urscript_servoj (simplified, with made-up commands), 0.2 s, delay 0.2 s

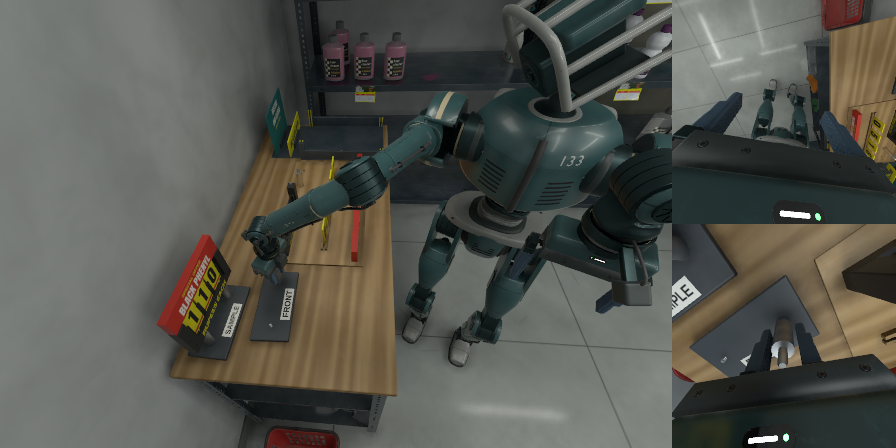R joints 100 9 131 73 64 53 -166, 457 -515 62, 1 0 -100, -99 -11 -1, 32. L joints 129 26 -99 93 -55 97 -113, 409 79 419, 0 0 -100, 0 -100 0, 110. Torso joints 478. Base. Camera 772 -80 863, -54 -36 -76, -50 87 -5
right: servoj([1.7401, 0.1485, 2.2916, 1.2784, 1.1247, 0.9309, -2.8975])
right: rq_move(180)
left: servoj([2.2436, 0.4464, -1.7234, 1.6233, -0.9608, 1.6875, -1.9735])
left: rq_move(0)
set_torso([0.478])
set_base([0.000, 0.000, 0.0000])

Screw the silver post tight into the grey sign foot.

right: servoj([1.7408, 0.1483, 2.2916, 1.2797, 1.1249, 0.9305, -2.8988])
right: rq_move(255)
left: servoj([2.2441, 0.4469, -1.7232, 1.6243, -0.9606, 1.6875, -1.9729])
set_base([0.000, 0.000, -0.0001])
